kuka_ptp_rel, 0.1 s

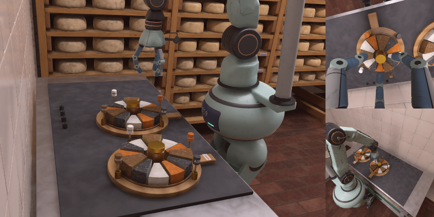R joints 7 1 130 1 43 -56, 325 -38 1025, 0 0 -100, 66 75 0, 61, tips 0 -39 147, 34 19 147, -33 19 146. Torso joints 293. Base. Camera 699 1046 1359, -34 -85 -39, -94 34 8

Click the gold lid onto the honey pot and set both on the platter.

END
